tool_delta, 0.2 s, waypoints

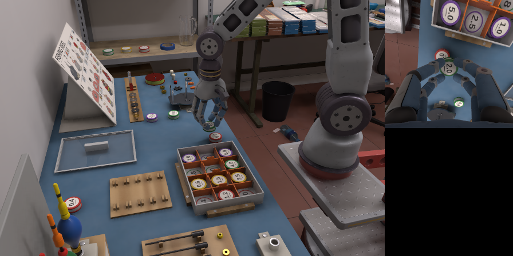R 51 510 833, 0 100 1, -88 1 -48, 15, tips 19 -14 147, 18 17 147, -18 16 147, -18 -16 148. Camera 583, 0 54 84, 100 0 0

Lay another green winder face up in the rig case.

R627566500500501526485t500504498i500492497m500493497r500508497
